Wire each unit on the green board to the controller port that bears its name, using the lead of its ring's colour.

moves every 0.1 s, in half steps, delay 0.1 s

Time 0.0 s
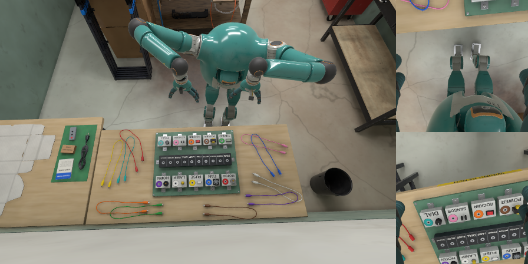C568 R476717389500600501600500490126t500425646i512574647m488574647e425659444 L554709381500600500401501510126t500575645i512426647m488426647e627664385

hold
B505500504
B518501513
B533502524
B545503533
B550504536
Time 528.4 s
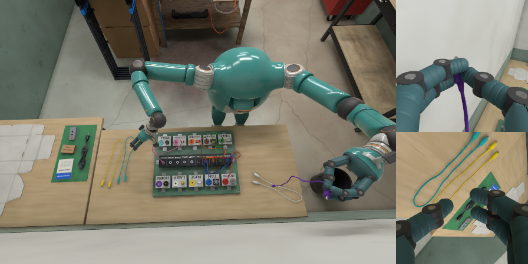C568 R415736328440576476455443431018t500482646i512517647m488517647e420689410 L577622262416500446446500584000t500508643i512499644m488485647e649670345

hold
B500499500
B500497500
B500495500
B500493500
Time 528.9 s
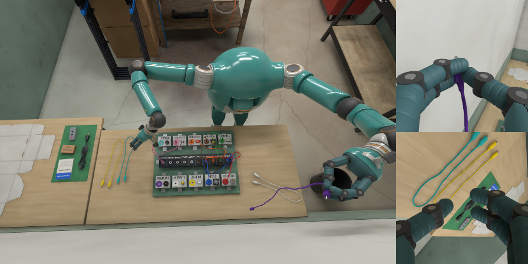C568 R414736328440576476455443431018t500482646i512517647m488517647e420689410 L576622262416500446446500584000t500508643i512499644m488485647e648670345

B500490500
R500500500 B500487500
B501485500
B501483500
B500480500
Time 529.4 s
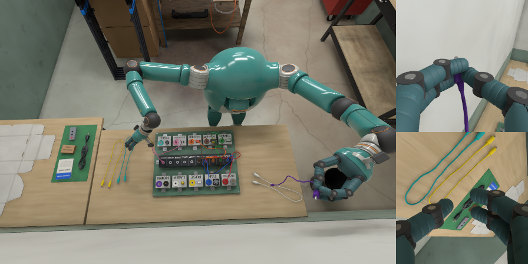C568 R407736328440576476455443431018t500482646i512517647m488517647e414689410 L569622261416500446446500584000t500508643i512499644m488485647e642670344

B500478500
B501476500
B501474500
B501472500
B501470500
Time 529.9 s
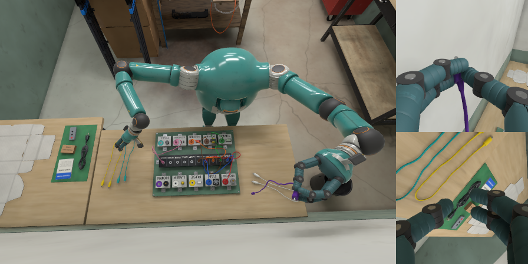C568 R394736327440576476455443431018t500482646i512517647m488517647e401689409 L556622260416500446446500584000t500508643i512499644m488485647e630670344

B501469500
B501467500
B501466500
B501465500
L498500501 B501463500
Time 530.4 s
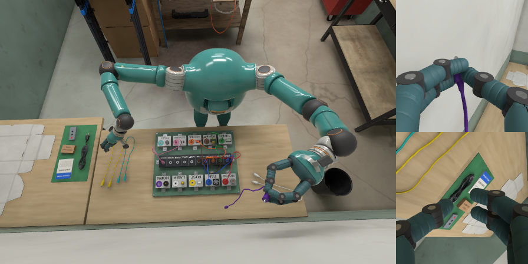C568 R376736326440576476455443431018t500482646i512517647m488517647e384689408 L538622259416500446446500584000t500508643i512499644m488485647e612670343

B501462501
B501462501
B501462500
B501461500
B501461500
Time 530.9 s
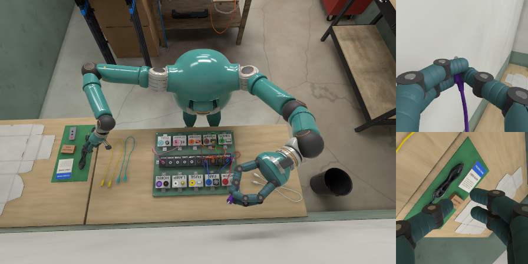C568 R355736325440576476455443431018t500482646i512517647m488517647e363689407 L517622258416500446446500584000t500508643i512499644m488485647e591670342

B501461500
B501461500
B501461500
B501462500
B501462500
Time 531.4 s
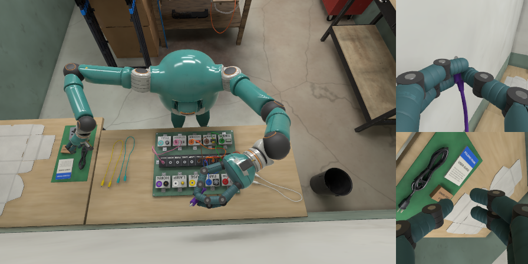C568 R333736324440577476455443431018t500482646i512517647m488517647e341689406 L495622257416500446446500584000t500508643i512499644m488485647e570670340

B501463500
B501463500
B501464500
B501466500
B501468500
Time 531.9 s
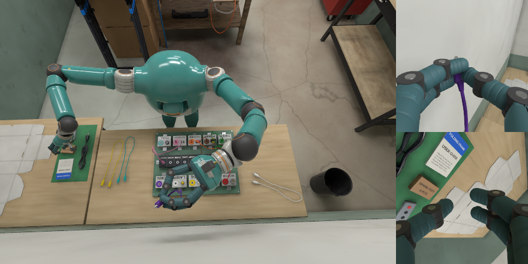C568 R313736322440577476455443431018t500482646i512517647m488517647e321689405 L475622256416500446446500584000t500508643i512499644m488485647e549670339

B501470500
B501471500
B501473500
B501474500
B501477500
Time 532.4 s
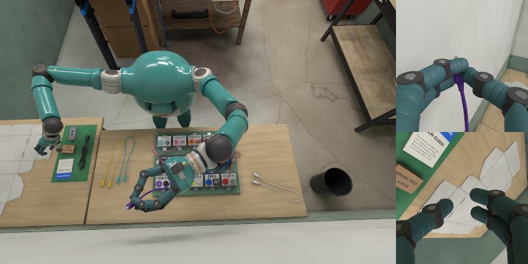C568 R298736321440577476455443431018t500482646i512517647m488517647e304689404 L460622255416500446446500584000t500508643i512499644m488485647e533670338

B500479501
B500481501
B501483500
B501486499
B500488500
